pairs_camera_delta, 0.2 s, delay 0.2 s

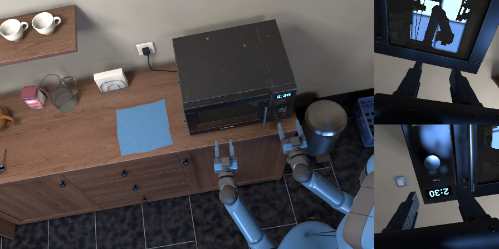R 434 1 1699, -14 -88 45, -98 17 4, 66. L 154 81 1669, -5 -90 44, -99 9 8, 49. Camera 2613, -11 -44 -89

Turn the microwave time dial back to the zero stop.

R: position x=+4 y=+14 z=+27 | L: position x=+3 y=+13 z=+27
